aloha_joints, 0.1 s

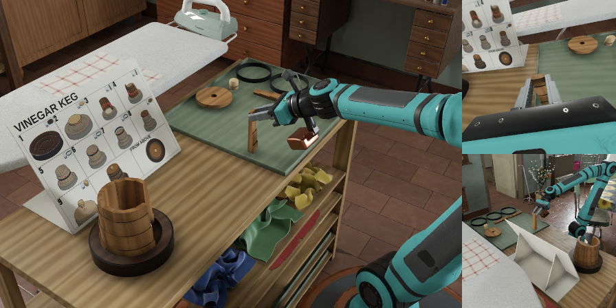R joints 19 -26 137 71 29 96, 546 -59 139, 87 19 -46, 21 -98 0, 25. Camera -172 965 938, 49 -63 -60, -79 -62 0
[0.332, -0.457, 2.388, 1.232, 0.508, 1.679, 0.23]

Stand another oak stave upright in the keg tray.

[0.332, -0.455, 2.399, 1.254, 0.505, 1.655, 0.13]
